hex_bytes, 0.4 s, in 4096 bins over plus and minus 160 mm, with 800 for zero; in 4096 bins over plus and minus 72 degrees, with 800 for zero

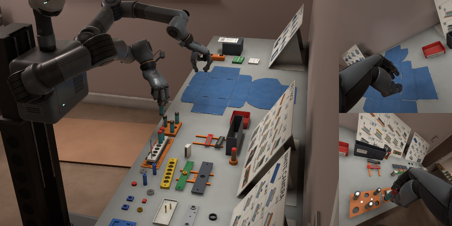R -56 795 1590, 1 100 0, 50 0 -86, 9, tips 16 34 123, 25 62 125, 6 56 124, -13 41 58. L 121 766 1854, 1 100 0, -99 1 -16, 24, tips 17 -27 124, 25 -67 125, 6 -67 124, -13 -40 67. Base. Camera 1789, -1 47 88, 100 3 0

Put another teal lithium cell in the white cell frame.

659A4D6EC8018016CCFFF8008127FA8007F17F78008008007FE8197EB800800800800800800BFA800800800800800800800800800800800800800800800
